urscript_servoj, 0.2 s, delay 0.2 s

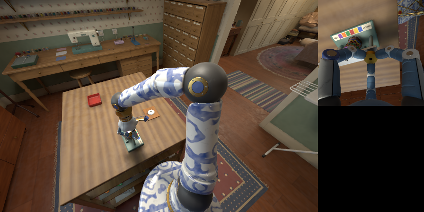R joints 26 24 64 118 -27 54 -93, 392 176 140, 0 0 -100, -83 56 0, 21, tips 0 -19 132, 17 9 132, -15 9 132. Torso joints 510. Base. Camera 17 129 720, 67 -19 -72, -28 -96 0
servoj([0.4497, 0.4124, 1.1152, 2.0676, -0.4659, 0.9414, -1.6299])
rq_move(217)
set_thumb([0.000, -0.019, 0.132])
set_index([0.017, 0.009, 0.132])
set_middle([-0.015, 0.009, 0.132])
set_torso([0.510])
set_base([0.000, 0.000, 0.0000])

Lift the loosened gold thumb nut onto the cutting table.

servoj([0.5719, 0.5274, 1.3109, 2.0621, -0.6107, 1.0226, -2.2601])
rq_move(243)
set_thumb([0.000, -0.011, 0.127])
set_index([0.005, 0.002, 0.124])
set_middle([-0.003, 0.002, 0.124])
set_base([0.000, 0.000, 0.0002])
